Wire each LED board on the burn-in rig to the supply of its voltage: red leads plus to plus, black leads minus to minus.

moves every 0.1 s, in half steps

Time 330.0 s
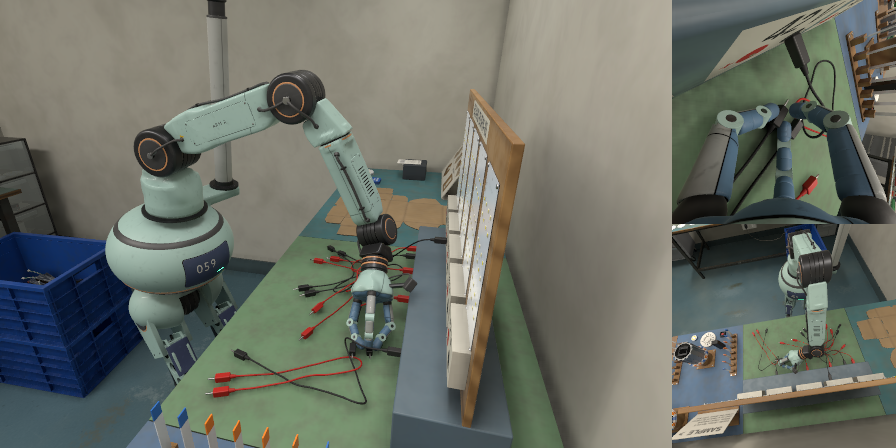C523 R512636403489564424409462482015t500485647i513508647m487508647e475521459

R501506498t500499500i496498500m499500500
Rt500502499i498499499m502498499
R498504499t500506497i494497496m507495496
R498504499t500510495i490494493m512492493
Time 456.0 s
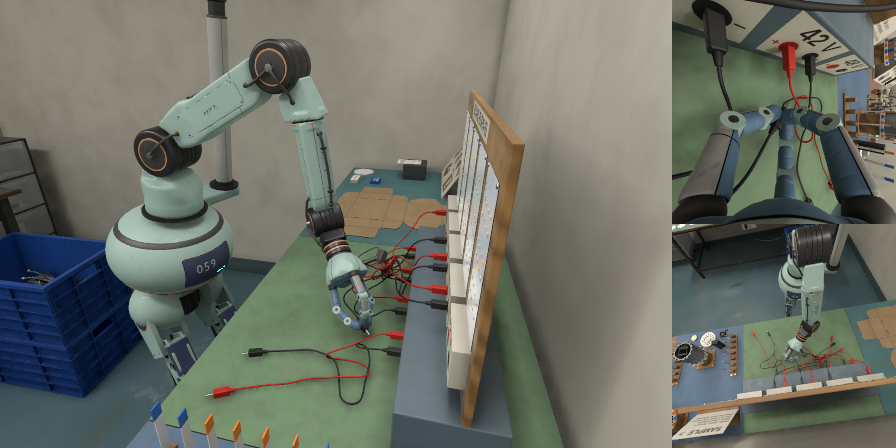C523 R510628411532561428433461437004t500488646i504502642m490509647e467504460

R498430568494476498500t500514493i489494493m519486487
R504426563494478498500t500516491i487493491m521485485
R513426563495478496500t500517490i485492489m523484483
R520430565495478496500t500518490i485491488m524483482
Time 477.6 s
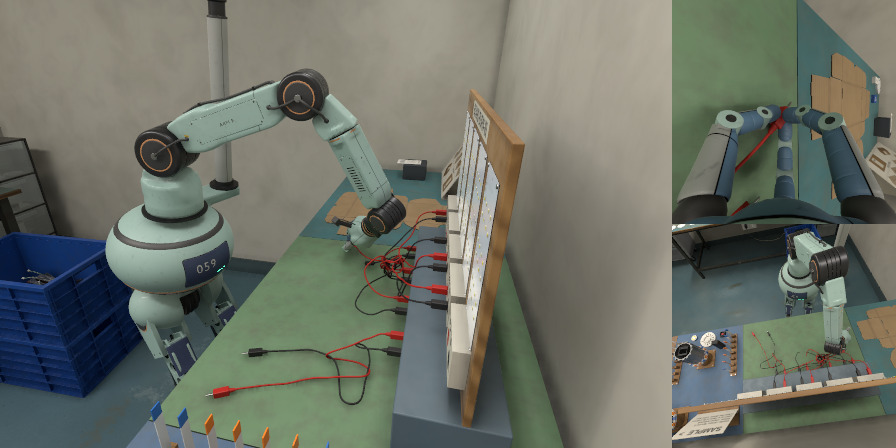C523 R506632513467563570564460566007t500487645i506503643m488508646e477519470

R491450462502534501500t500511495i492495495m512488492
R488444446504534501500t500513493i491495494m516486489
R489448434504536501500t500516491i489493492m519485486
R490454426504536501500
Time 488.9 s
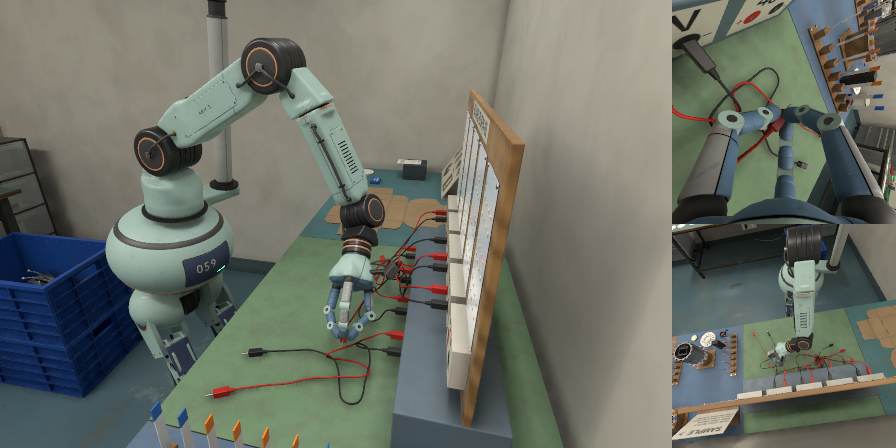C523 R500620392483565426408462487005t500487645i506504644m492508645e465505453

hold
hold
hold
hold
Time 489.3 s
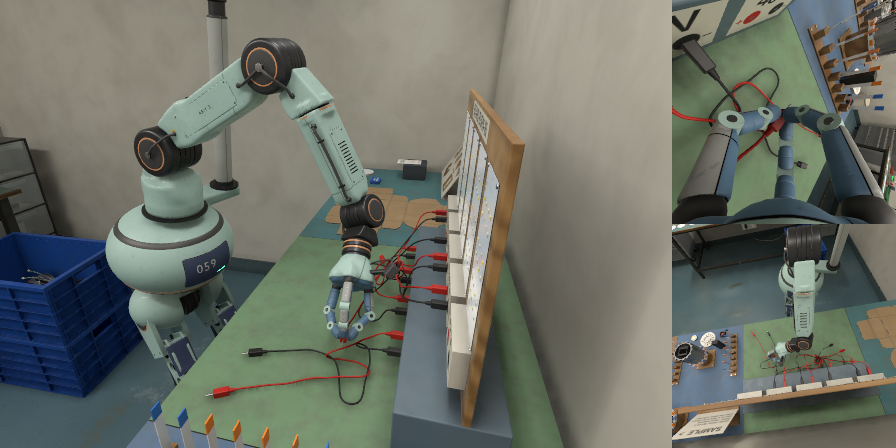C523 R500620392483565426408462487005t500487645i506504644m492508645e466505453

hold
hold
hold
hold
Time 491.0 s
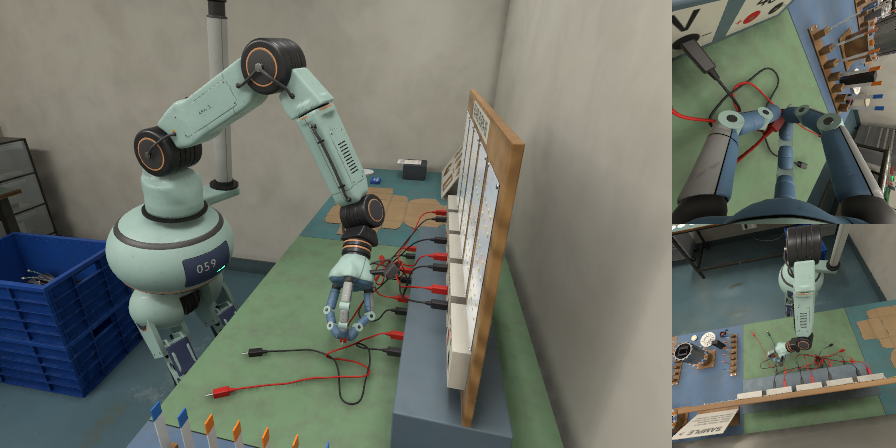C523 R500620392483565426408462487005t500487645i506504644m492508645e466505453

R487502517498506499500
R474502540498514499500
R460502560500516500500
R447502574502516501500
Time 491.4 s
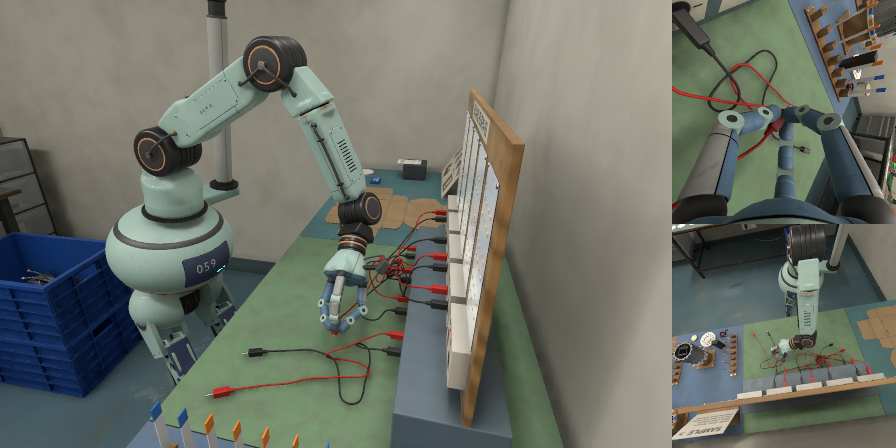C523 R494620400478565428407462494005t500487645i506504645m492508645e466504457

R441500583500516500500
R442500585500518500500i476485478m522477479
R442500587502518501500
R445498588502518501500
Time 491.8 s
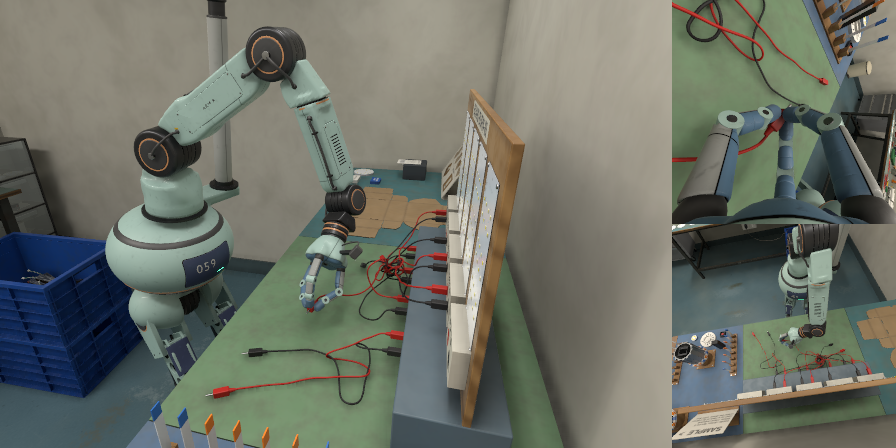C523 R481620418469566431407463506005t500487645i506504645m491508645e465499465

R449496590500518500500
R455496592499518502500
R460496594501516503500
R466496596502516501500
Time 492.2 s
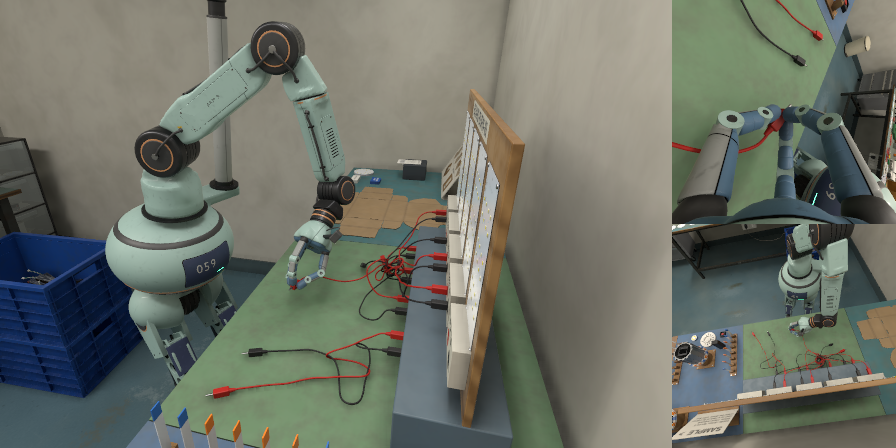C523 R471619438461565435409463517005t500487645i506504645m491508645e465496475

R473496599502518501500
R481496602502518501500
R491496599502518501500
R496496595502518501500
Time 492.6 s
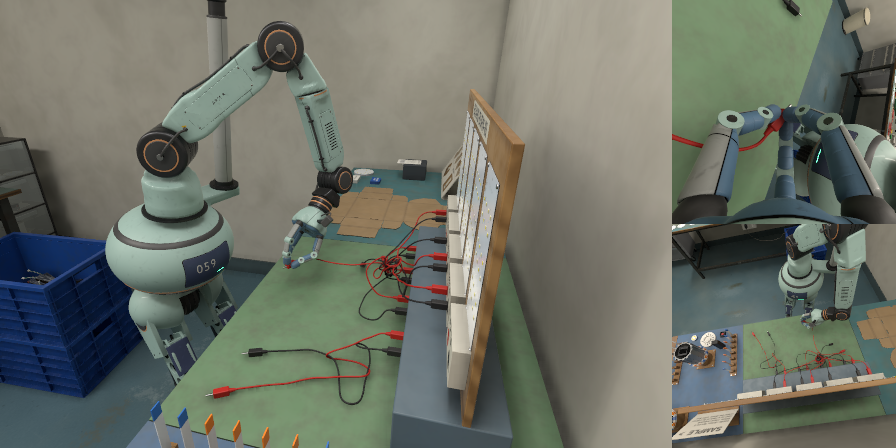C523 R466618460454566441412463528005t500487645i506504644m491508645e465496487

R502498575500518500500
R506498553500516500500
R504498529502510501500
hold
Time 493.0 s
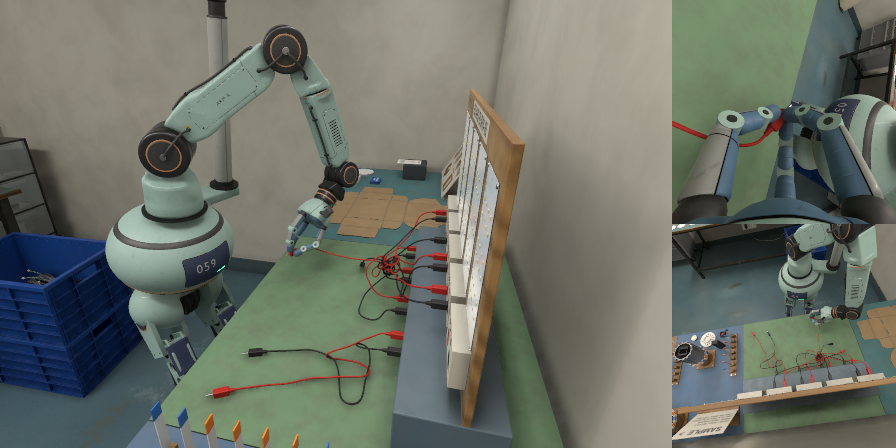C523 R467618473448566446415463537005t500487645i506504644m491508645e466497493

hold
hold
hold
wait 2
R497500501i477485479m522477480
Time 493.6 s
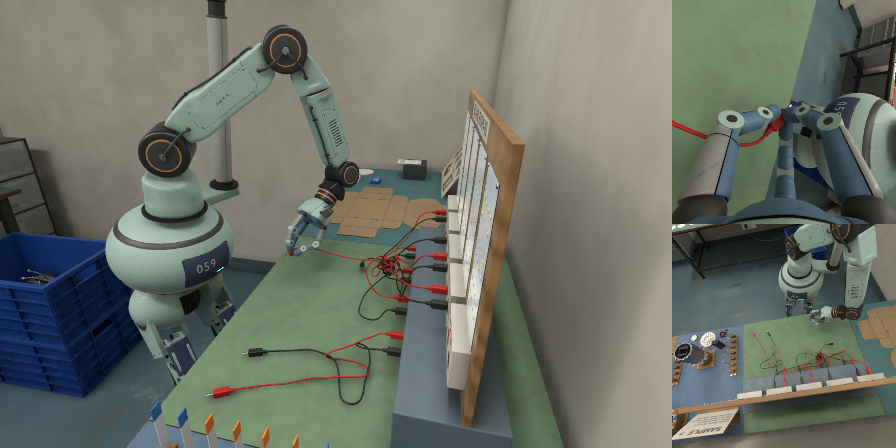C523 R466618473447566447415463537005t500487645i506504644m491508645e466497493

R493500502
R490500503
R490500505
R490500505
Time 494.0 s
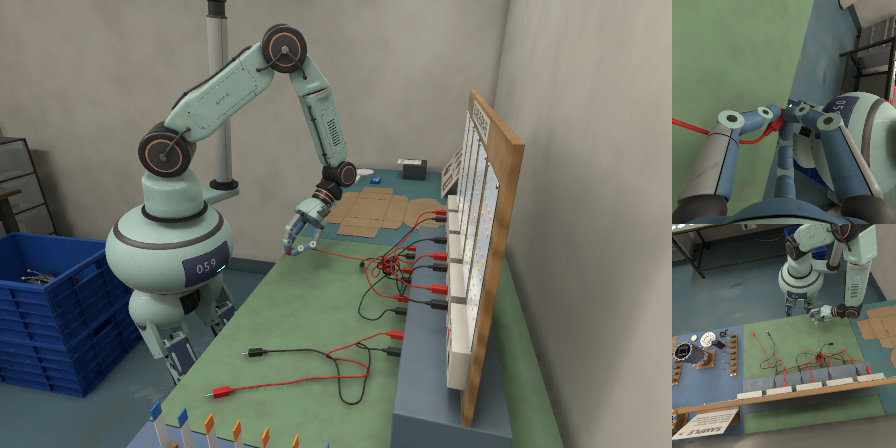C523 R464618474447566447415463537005t500487646i506504644m491508645e466496493

R490500505
R488500504
R488500504
R488500504
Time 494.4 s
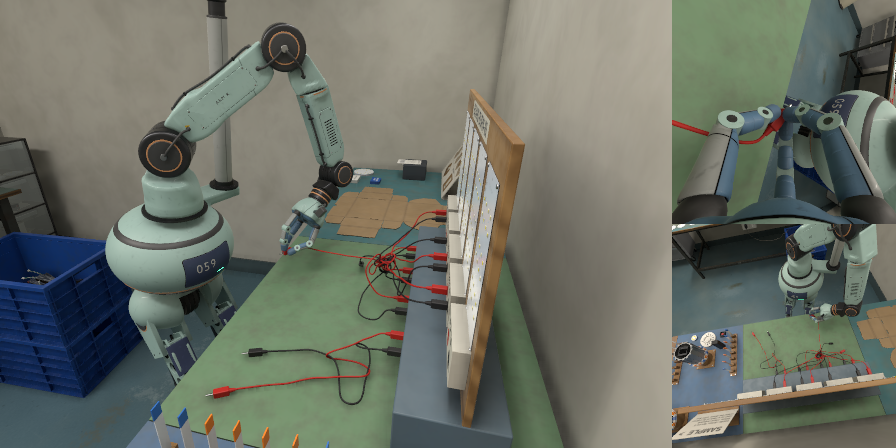C523 R462618475447566447415463537005t500487646i506504644m491508645e465496494

R490500505
R490500505
R488500504
R488500504
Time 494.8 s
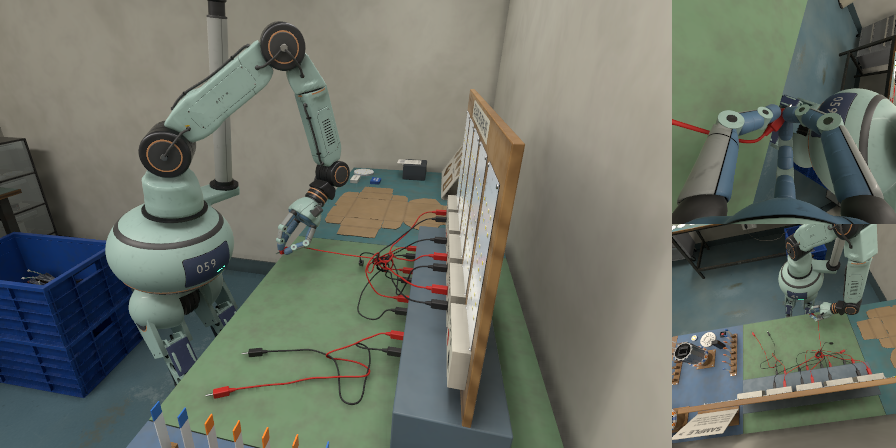C523 R460618475447566447415463537005t500487646i506504644m491508645e464495495

R490500505
R490500505
R488500504
R488500504
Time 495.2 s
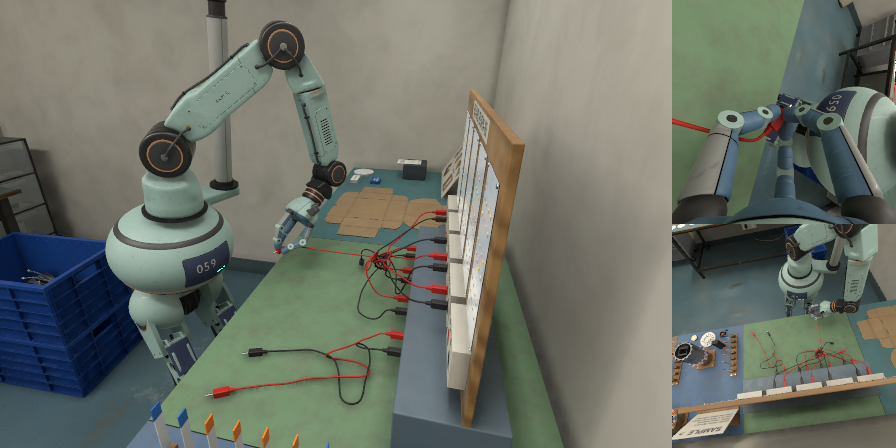C523 R457618476447566447415463537005t500487646i506503644m491507645e464494495

R488500504
R488500504
R488500504
R488500504
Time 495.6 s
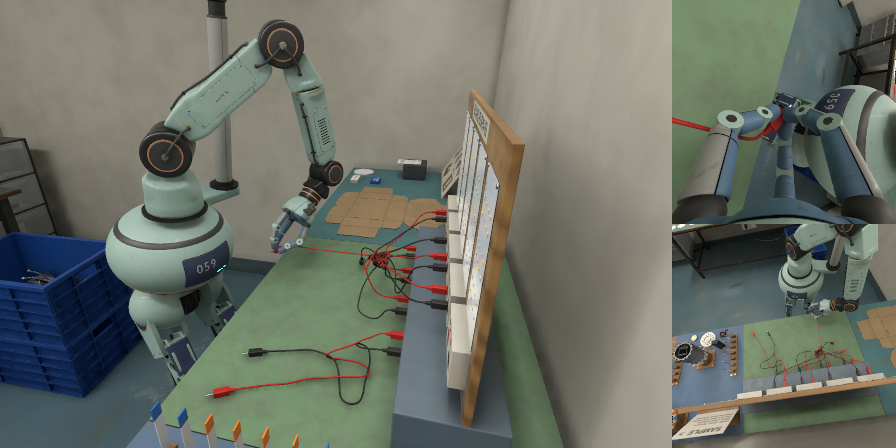C523 R455618477447566447415463537005t500486646i506503644m491507645e463494496

R488500504
R488500504t500525485i478485480m522478480
R500500500
hold
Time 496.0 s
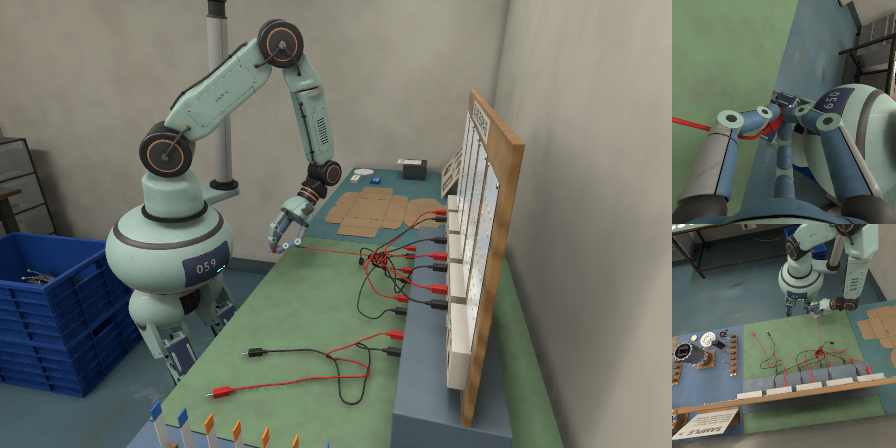C523 R454618477447566447415463538005t500486646i506503644m491506645e463494496

hold
hold
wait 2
R511504487503496499500
R523512472503494497500i479484480
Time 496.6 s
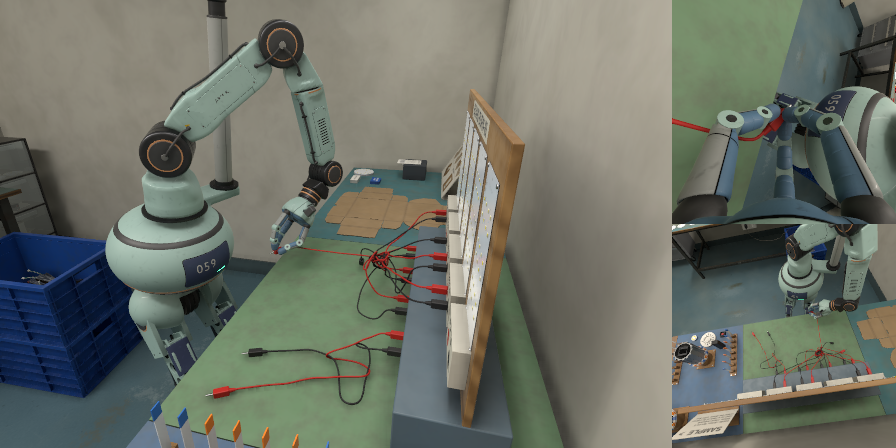C523 R456619476449567447414463536005t500486646i506503644m491506645e463494496

R536528460503492497500
R546542451503492497500
R549548448503492497500
R545546453504492495500
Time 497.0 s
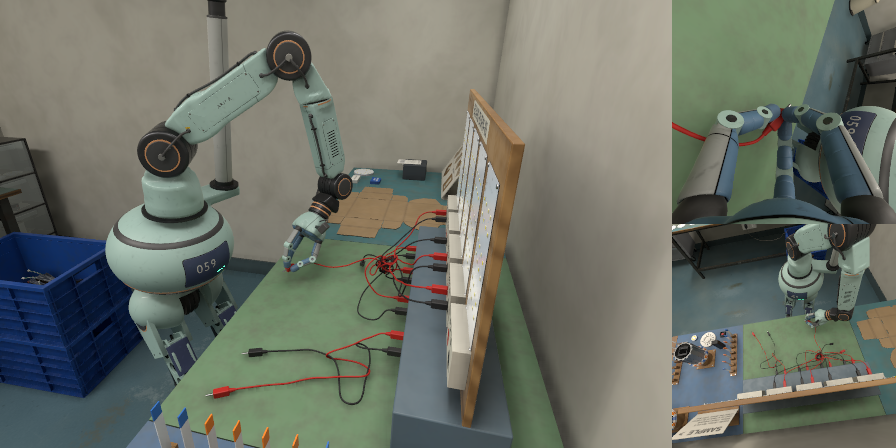C523 R464626467452569446412463531005t500486646i506503644m491506645e469500490

R535540464504490495500
R521532478502492494500
R511524489501494496500
R503520497
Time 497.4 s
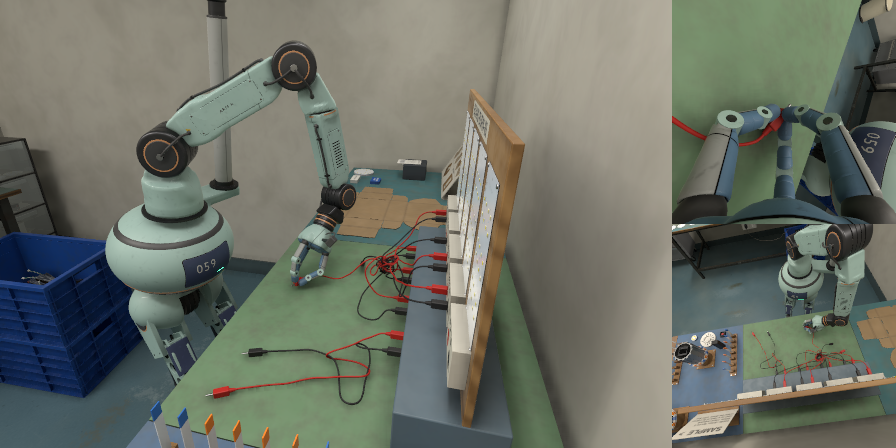C523 R470634461456571445410465526005t500486646i506503644m491507645e472506487

R500514500
R500510500t500520489i484488487m517483487
Rt500507497i494496496m506494496
Rt500499500i501501500m499500500
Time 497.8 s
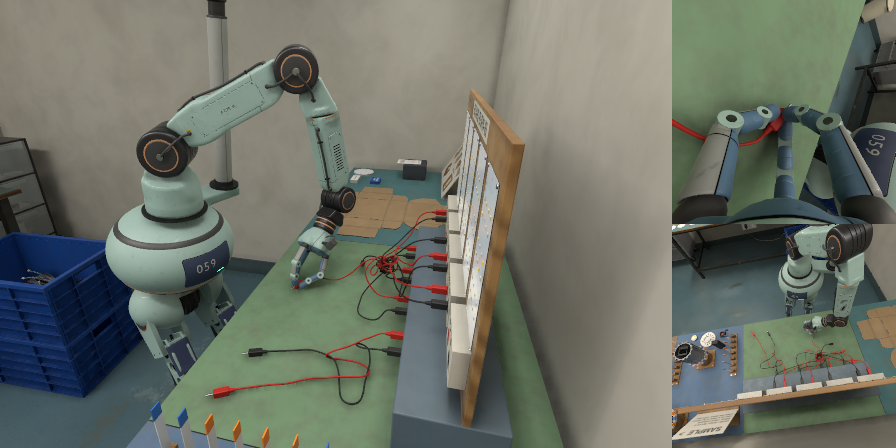C523 R470636461457572445410465525007t500486646i507503645m491508645e473507487

Rt500497500i503501500m497501500
Rt500496500i503502500m497501500
Rt500496500i503501500
hold
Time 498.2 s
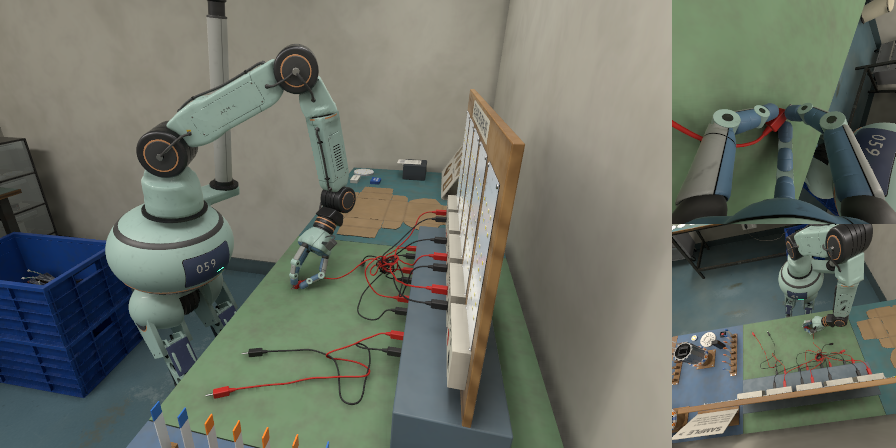C523 R470636461457572445410465525013t500484645i510505645m487509646e473507487

Rt500496501m499499499
hold
R500498500t500496502
R502494501t500496502
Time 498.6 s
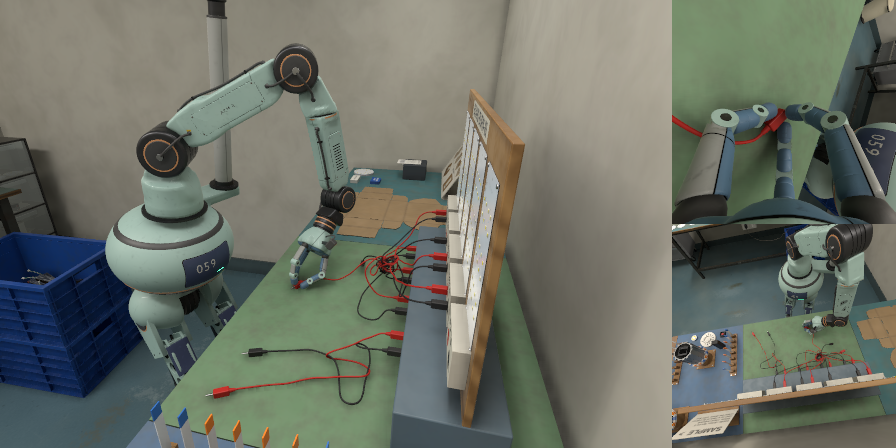C523 R470635461457572445410465525015t500482646i510505645m486509645e473507487

R507484505t500496501m501500500
R509478510t500499500i503502500m500500501
R505484508t500502500i505503501m499501501
R501494503t500502500i505504501m498501501
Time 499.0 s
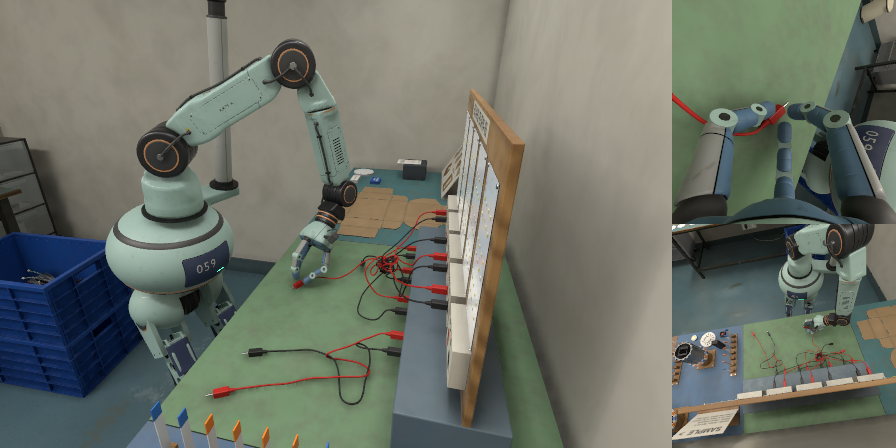C523 R471632463457572445410465525018t500480646i512506645m486509645e472505488

Rm498501501
Ri502502501
R502498501500498500500t500499500i502501501m498501501
R509492505497486501500i502501501
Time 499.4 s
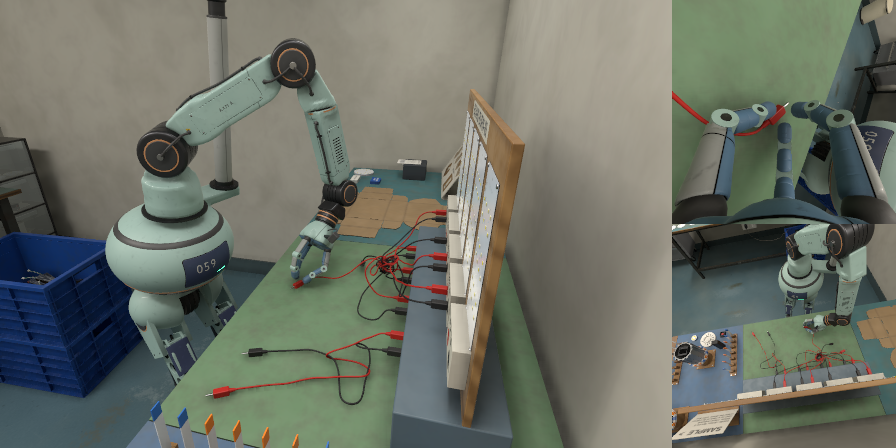C523 R472632463458571444409465524022t500481647i516509646m484510646e471504488

R518482509495470502500m498500500
R532474512495464502500
R544470514495462502500m499500500
R552468515493464502500
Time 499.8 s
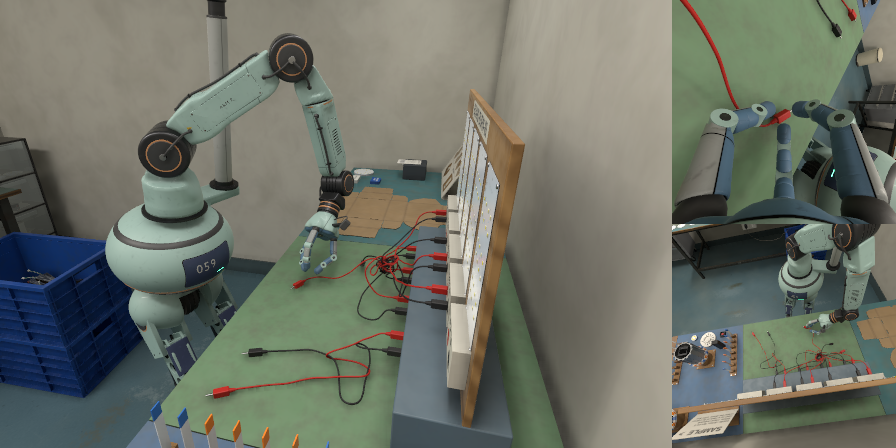C523 R480626465473568432407464500024t500480647i517510647m483510646e469501494

R556466515493464502500
R556464515493462502500
R558464515494462500500
R556464515494464500500
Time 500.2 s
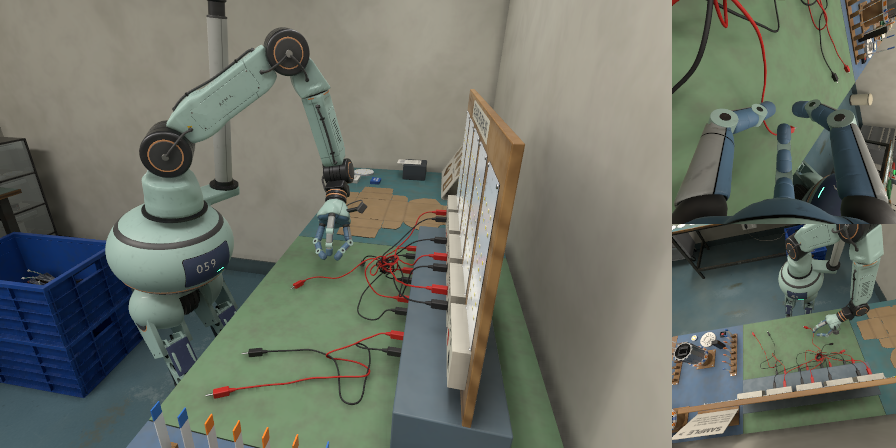C523 R493618468493565424410463476024t500480647i517510647m483510646e466498499

R558464515494462500500
R558464515492462499500
R556466517492462499500
R556466515494462498500
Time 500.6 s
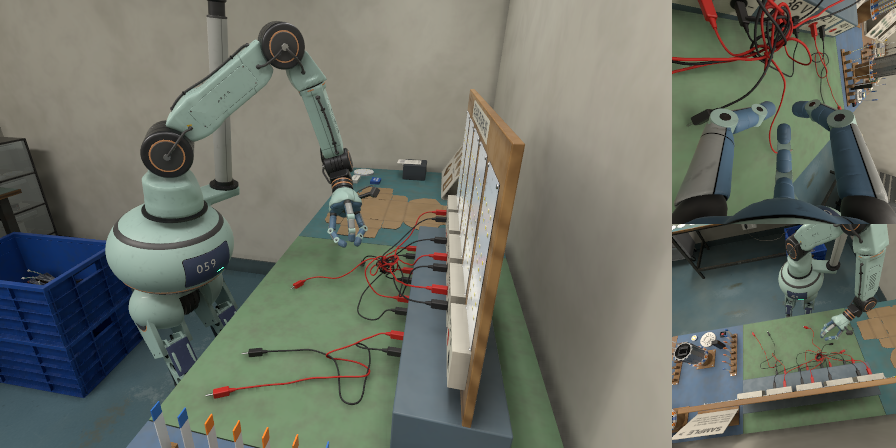C523 R507610472515561422420461454024t500480647i517510647m483510646e463494501

R558468515494464498500
R559470514493464497500
R559470514493462495500
R559470514495462496500
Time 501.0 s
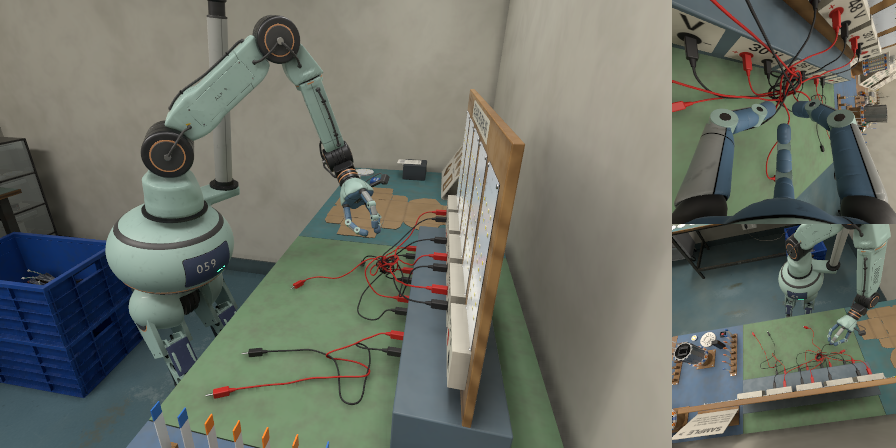C523 R520603476538557427435460435024t500480647i517510647m483510646e460491501

R560472512495462496500
R562474511495464496500
R562476511495462496500
R565478509496462494500
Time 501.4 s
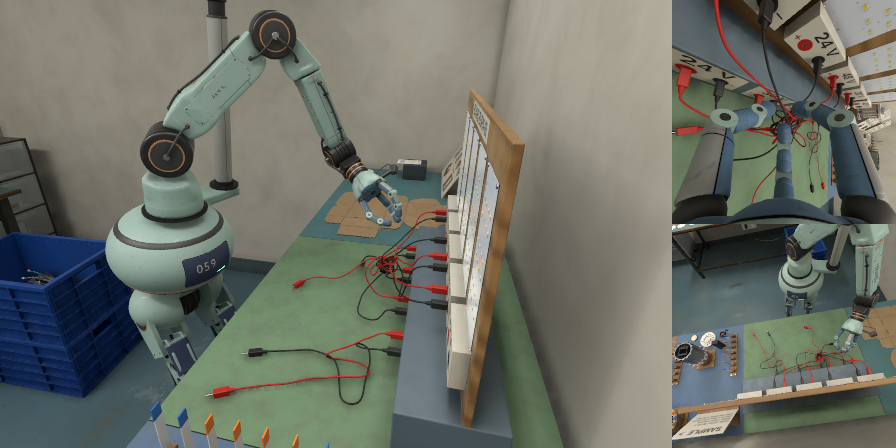C523 R533598478556553436452458423024t500480647i517510647m483510646e459489498

R564480507496462494500
R564482507496462494500
R564486505496462494500
R561490504498462495500
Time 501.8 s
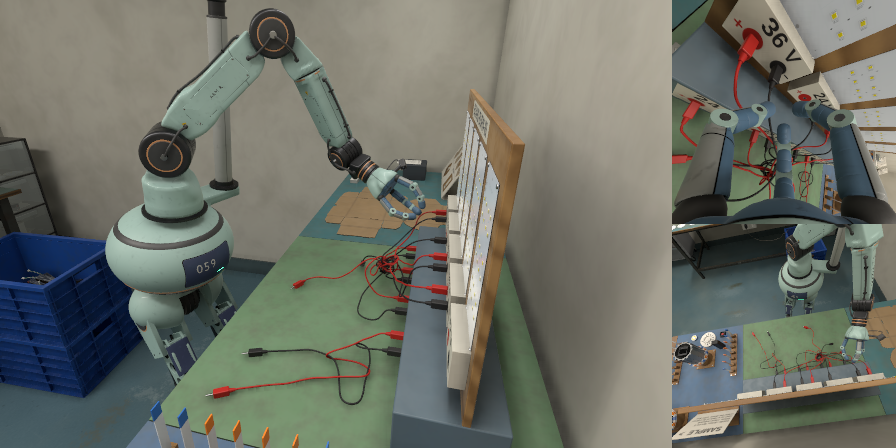C523 R550593481575548455476457413024t500480647i517510647m483510646e459489493

R551494500498462493500
R539498498498462493500
R526504495498466493500
R512504496500478496500
